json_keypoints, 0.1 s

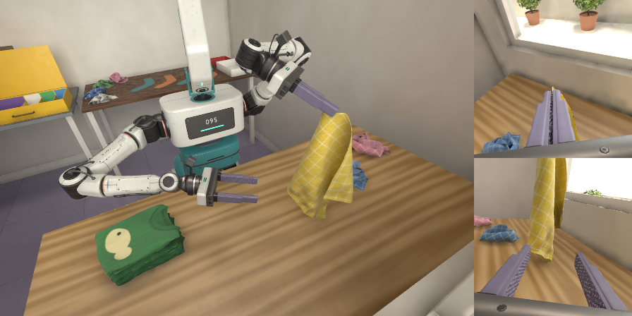R 492 7 946, 47 87 -11, 88 -47 0, 72. L 558 202 1191, 70 54 -47, 61 -79 0, 2. Base. Camera 960 -233 1450, -75 31 -59, 42 91 -6
{"right": {"points": [435.0, -98.3, 959.0, 451.3, 28.4, 945.8, 531.9, -15.1, 945.7]}, "left": {"points": [474.1, 136.7, 1246.9, 564.5, 193.2, 1190.9, 551.1, 210.5, 1190.9]}, "base": [0.0, 0.0, 0.000]}

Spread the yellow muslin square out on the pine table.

{"left": {"points": [473.6, 138.0, 1246.9, 564.3, 194.0, 1190.9, 552.2, 210.0, 1190.9]}, "base": [0.0, 0.1, 0.000]}
